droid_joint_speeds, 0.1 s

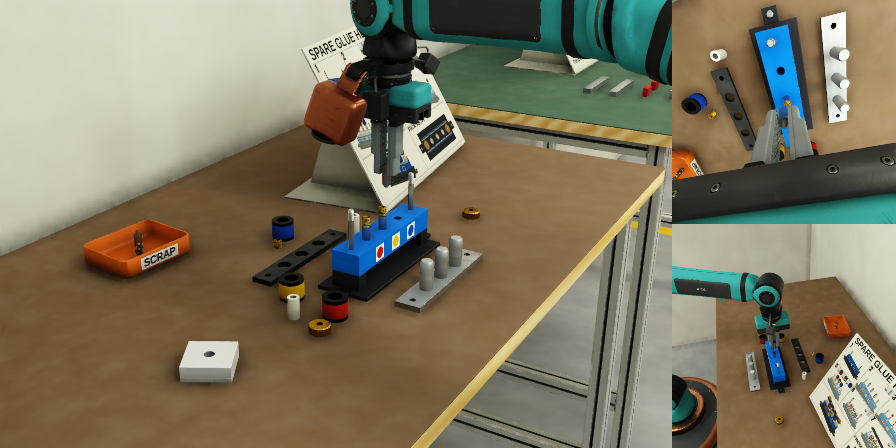R joints 34 -4 99 1 85 -110, 523 -303 151, 0 1 -100, -97 24 0, 10. Camera 205 878 573, 29 -87 -39, -95 -31 -1

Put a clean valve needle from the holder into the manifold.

[0.03, 0.01, 0.19, 0.00, -0.20, -0.03, 1.00]
